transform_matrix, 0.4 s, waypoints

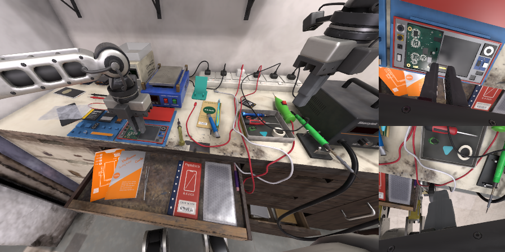R 330 -300 271, 0 0 -100, 17 -98 0, 0. L 430 113 132, -3 -1 -100, -27 -96 1, 12. Base. Head -8 45. Camera 120 -11 434, 70 -10 -71, -14 -99 0
right matrix: 0.985 0.173 0.001 0.330 0.173 -0.985 -0.003 -0.300 0.001 0.003 -1.000 0.271; gripper: 0.000
left matrix: 0.962 -0.273 -0.029 0.430 -0.273 -0.962 -0.006 0.113 -0.026 0.014 -1.000 0.132; gripper: 0.012
base: 0.000 0.000 0.000
head: -0.139 0.785

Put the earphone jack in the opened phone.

right matrix: 0.985 0.173 0.002 0.330 0.173 -0.985 -0.003 -0.300 0.001 0.003 -1.000 0.271
left matrix: 0.960 -0.274 -0.048 0.403 -0.275 -0.961 -0.016 0.051 -0.042 0.029 -0.999 0.122; gripper: 0.010
